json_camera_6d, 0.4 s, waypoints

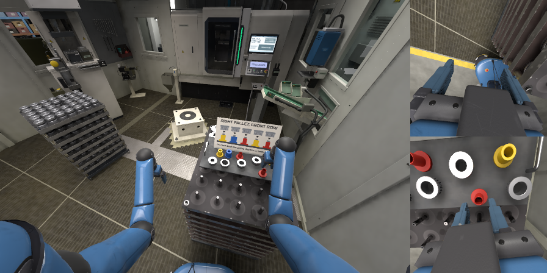R 353 164 775, 3 56 83, 99 8 -8, 40. L -289 258 808, 0 74 67, 100 5 -5, 94. Base. Camera 911, 0 -74 -67
{"right": {"position": [0.353, 0.164, 0.775], "rotation": [0.111, -0.822, 0.559, 0.994, 0.077, -0.084], "gripper": 0.040}, "left": {"position": [-0.289, 0.258, 0.808], "rotation": [0.068, -0.668, 0.741, 0.998, 0.046, -0.051], "gripper": 0.094}, "base": [0.000, 0.000, 0.000]}

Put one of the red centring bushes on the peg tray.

{"right": {"position": [0.351, 0.200, 0.813], "rotation": [0.102, -0.823, 0.558, 0.994, 0.072, -0.077], "gripper": 0.040}, "left": {"position": [-0.289, 0.258, 0.809], "rotation": [0.068, -0.668, 0.741, 0.998, 0.046, -0.051], "gripper": 0.094}, "base": [0.000, 0.000, 0.000]}
